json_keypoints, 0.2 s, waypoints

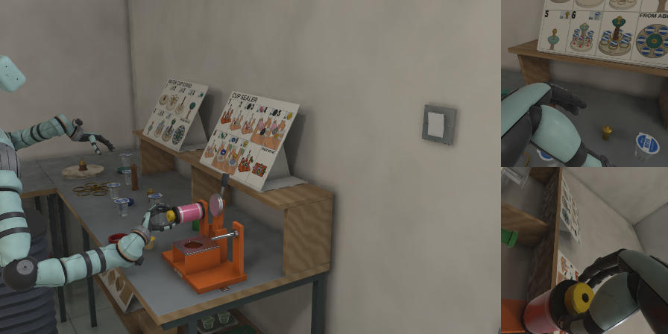R 521 -318 147, 100 -1 0, 1 83 56, 45, tips 13 11 104, 18 68 105, 3 69 105. L 489 264 252, 46 -54 -70, -77 -64 0, 76, tips 13 5 104, 18 -83 106, 3 -84 105. Base. Camera -50 -1712 731, 51 81 -27, 85 -53 0
{"right": {"points": [401.3, -317.0, 147.1, 521.1, -345.1, 129.0, 521.5, -290.8, 165.5], "thumb": [12.6, 10.5, 104.3], "index": [18.0, 68.1, 105.5], "middle": [3.2, 69.1, 105.1]}, "left": {"points": [434.4, 328.6, 336.9, 452.6, 232.5, 252.2, 526.4, 294.6, 252.5], "thumb": [12.6, 5.5, 104.3], "index": [18.1, -83.4, 105.5], "middle": [3.1, -83.8, 105.1]}, "base": [0.0, 0.0, 0.000]}

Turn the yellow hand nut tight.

{"right": {"points": [401.2, -317.5, 148.5, 521.0, -350.9, 143.9, 521.4, -285.4, 151.8], "thumb": [12.6, 10.2, 104.3], "index": [18.0, 68.2, 105.5], "middle": [2.7, 69.4, 104.9]}, "left": {"points": [434.5, 329.0, 336.5, 452.5, 232.8, 252.0, 526.6, 294.6, 252.5], "middle": [3.2, -84.1, 105.1]}, "base": [0.2, 0.4, 0.000]}
